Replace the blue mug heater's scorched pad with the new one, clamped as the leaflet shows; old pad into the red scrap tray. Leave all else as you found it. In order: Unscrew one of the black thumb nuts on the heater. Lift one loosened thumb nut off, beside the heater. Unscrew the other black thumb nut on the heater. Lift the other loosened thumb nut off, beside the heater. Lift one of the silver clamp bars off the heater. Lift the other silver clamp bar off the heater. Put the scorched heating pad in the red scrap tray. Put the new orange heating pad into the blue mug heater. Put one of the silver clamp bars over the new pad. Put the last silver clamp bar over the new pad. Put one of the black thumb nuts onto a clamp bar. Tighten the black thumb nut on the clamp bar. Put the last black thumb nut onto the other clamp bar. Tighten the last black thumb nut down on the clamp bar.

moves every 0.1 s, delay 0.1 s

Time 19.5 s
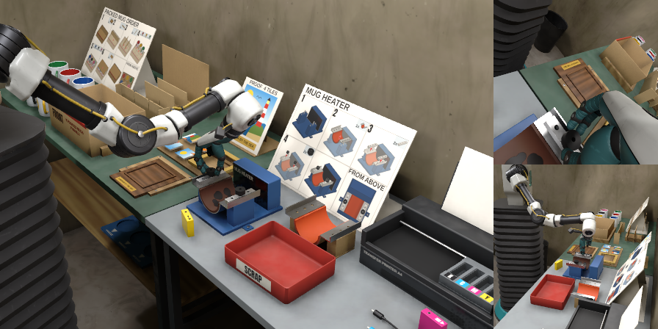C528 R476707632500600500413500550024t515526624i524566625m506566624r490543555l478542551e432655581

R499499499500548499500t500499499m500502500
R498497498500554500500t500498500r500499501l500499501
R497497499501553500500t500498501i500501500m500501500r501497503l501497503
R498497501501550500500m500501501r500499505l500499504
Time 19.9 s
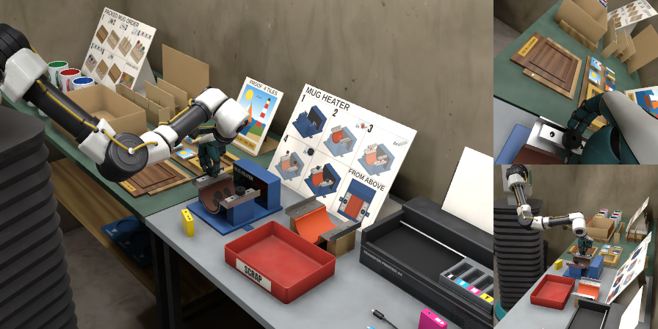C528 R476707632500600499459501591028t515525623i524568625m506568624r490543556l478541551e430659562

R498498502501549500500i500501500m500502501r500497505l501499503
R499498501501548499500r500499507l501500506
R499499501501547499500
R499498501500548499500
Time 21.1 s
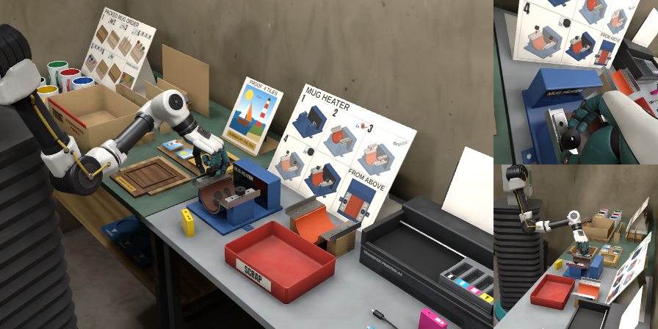C528 R476707632499600501597501476031t515524624i524569625m506570625r490540566l479539560e398679577

R499498500499560500500t500504500i500499500m500498500
R499497500499559500500t500502500i500499500m500498500
R498497500498542500500t500505499i500498500m500497499r500500499l500500499
Rt501513497i499493499m500493498r500500497l500500497
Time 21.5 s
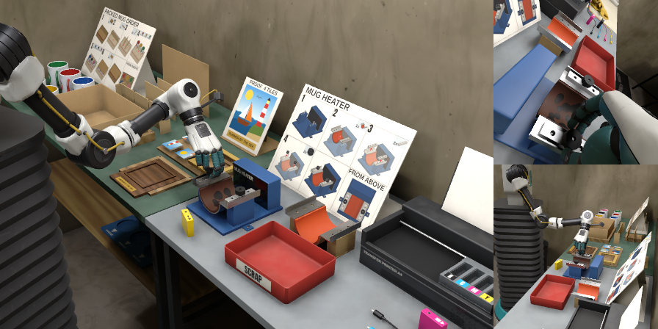C528 R476707632500600501550501413027t515526624i524568625m506568625r490540566l479539560e403671598

R498497499499504500500t502520494i499490497m500490496l501500497
Rr500500497
Rt502519494i499491498m499491497r500500497l501501498
R499497499500498500500l501501498
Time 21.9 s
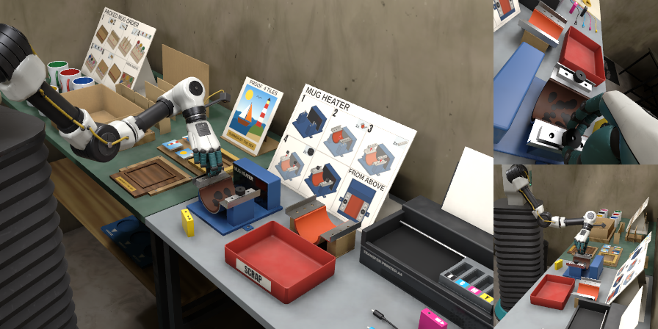C528 R476707633500600500543500410020t516529624i524564624m507564624r490540563l479539557e405669602

R499497499500481500500r500500497l500500498
R499498499500459500500t501519494r500500497l500500498
R499498499500445500500
R499498499500440500500r500501497l500501498
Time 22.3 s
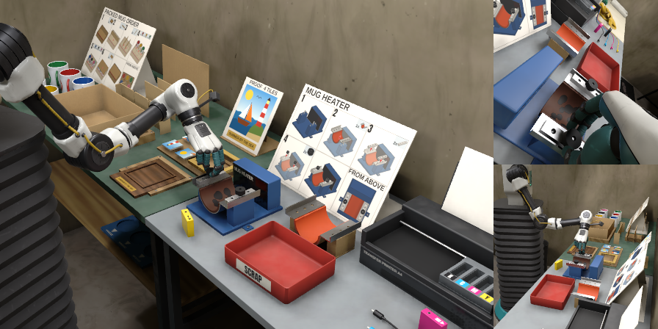C528 R476707632500600500572500431020t516529624i524564625m506564625r490540559l479540554e402673596

R499498499500440500500
R499498500500441500500
R499498500501440500500r499501499l500501499
R499498500501440500500
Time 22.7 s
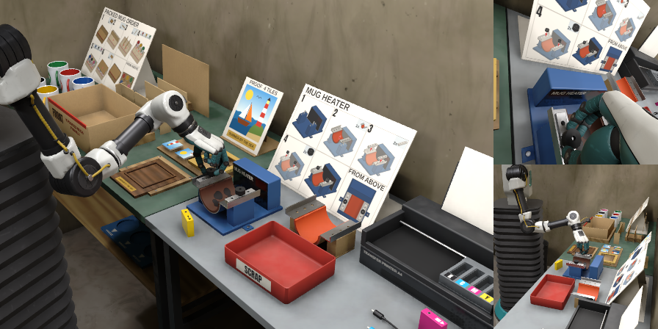C528 R476707632499600499600501506020t516529624i524564625m506563624r490541557l479541552e399679576

R499498500501441500500
R499498501501444500500t500519494r500502499l500500499
R499498501501447500500
R499498501501449500500
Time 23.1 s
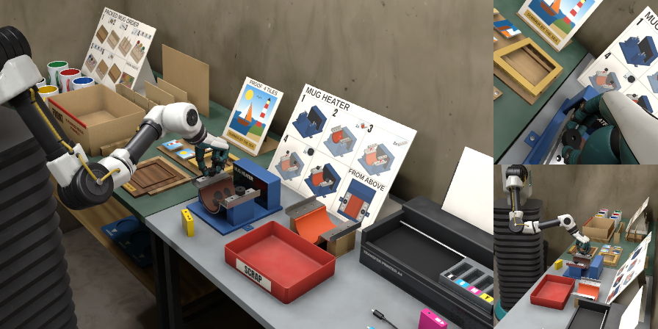C528 R476707632500600499565500576020t516529624i524564625m506564625r490542556l478542551e410672553

R499498501501451501500
R499498501500453501500
R499498501500453501500
R499498501500451501500
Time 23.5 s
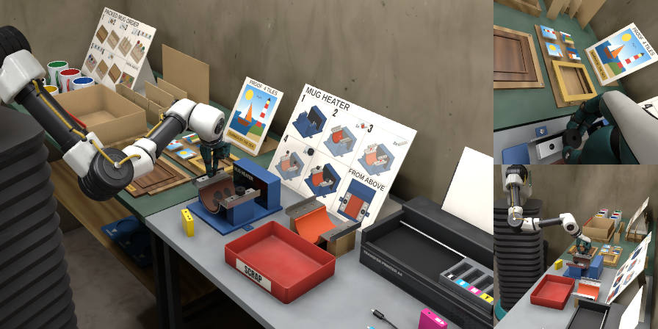C528 R476707632501600499502501600020t515529624i524564625m505564625r490543556l478541551e424662548

R499498501500450501500
R499498501500448500500
R499498501500445500500
R498498501500450501500t500513496i499495498m500495498
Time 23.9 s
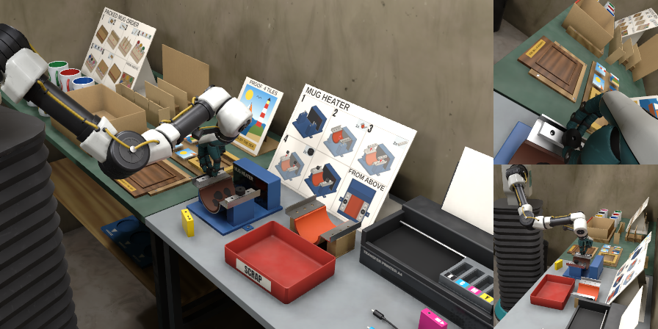C528 R476707632501600500437501577019t515529624i524564625m506564625r490543556l478541551e430659564

R497498501500469501500t500503500i500499500m500499500
R497498500500488500500t500499500i500502500m500502500
hold
R498498499t499501499
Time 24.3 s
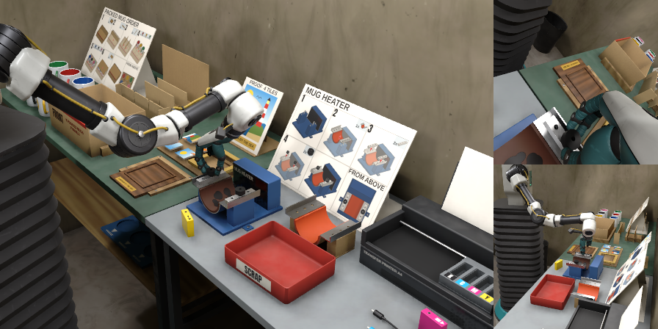C528 R476706632500600501412499548023t516527624i524565625m506564625r490543556l478541551e433655581

hold
hold
R499499500499523499500t500499500i500503500m500503500
R499499500499545499500
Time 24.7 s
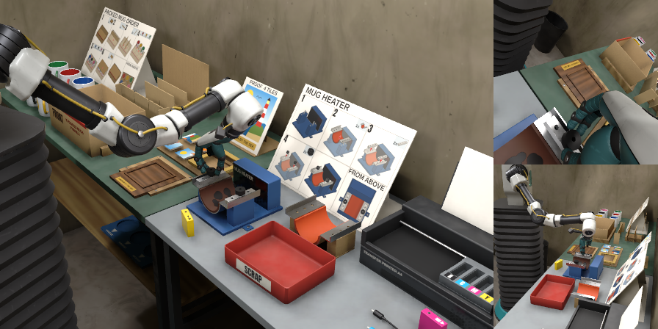C528 R476706633500600500414500551025t515526624i524566625m506566625r490543556l478541551e432655581

R498498497500554500500t500499500
R498497498501553500500
R498497500501551500500t500499500m500501500r500499502l500499501
R498498502501550500500i500501500r500498506l501498505
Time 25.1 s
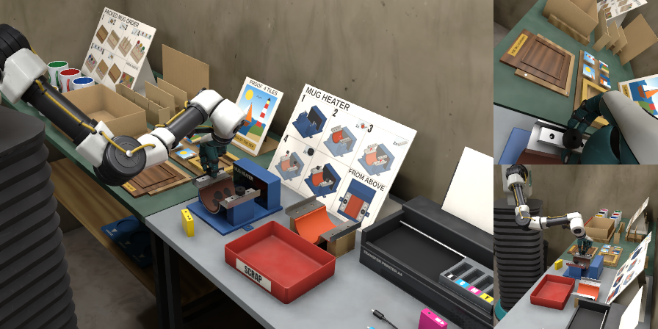C528 R476707632500600499469501595029t515525624i524569625m506568625r490543556l478541551e429659558

R498498502501549499500r500498504l501499504
R499498501501548499500r500497504l501499503
R499498501501548499500r500499505l501498503
R499499500500550499500
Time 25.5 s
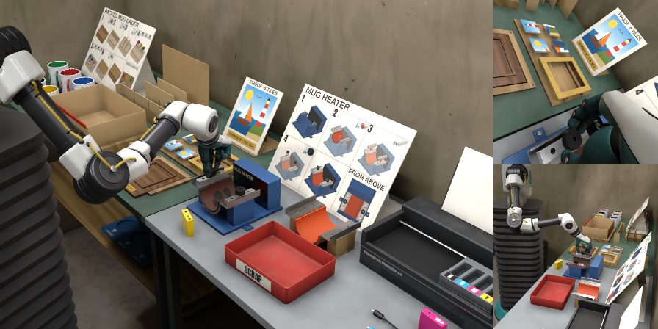C528 R476706632499600500535501594030t515525624i524570625m506569625r490540561l479540555e421663547

R499499500500552499500l500500502
R500498501500555499500l500500501
R500498501499558499500r500500501l500501501
R499498501499559499500l500500501
